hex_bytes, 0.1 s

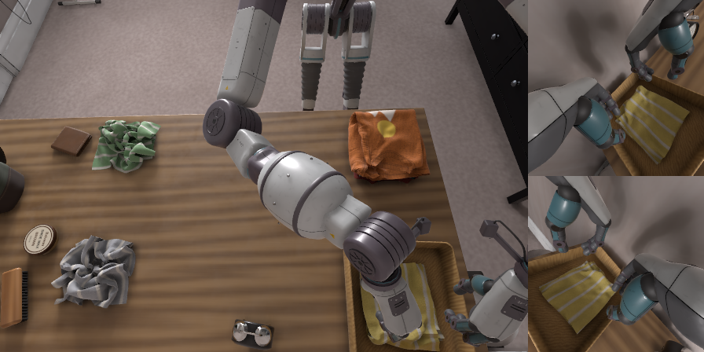R 216 704 13, 0 99 10, 37 10 -92, 34, tips 22 30 153, 30 85 155, 6 85 154. L 375 702 7, 0 99 11, 38 -11 92, 34, tips 22 -31 153, 30 -85 155, 6 -86 155. Base. Camera 1641, -5 91 41, 100 6 0

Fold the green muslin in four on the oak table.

8097917AE7C87D47D5B608008008008008008008008008008078677AD82B7F382FB62800800800800800800800800800800800800
